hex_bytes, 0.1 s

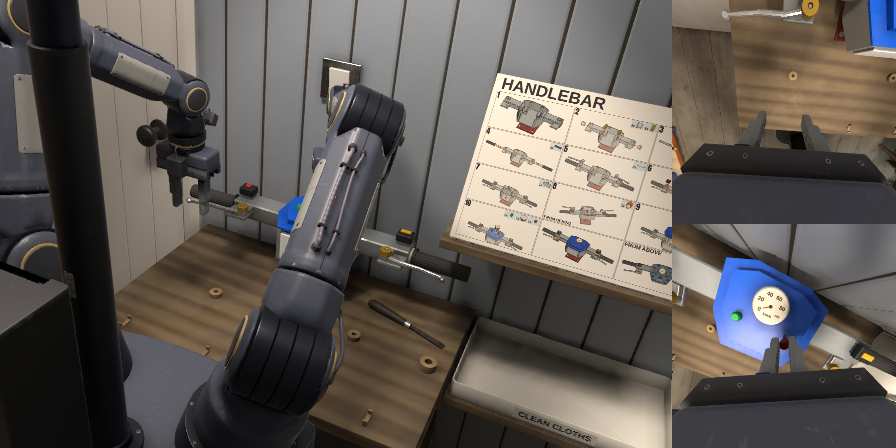R 55 625 1160, -1 100 10, 99 0 11, 13. L -228 610 1091, 2 100 3, 91 0 -41, 50. Base. Camera 850, 4 50 86, 100 -9 0

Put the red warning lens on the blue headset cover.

800800800800800800FF88008008008008008008AB800800800
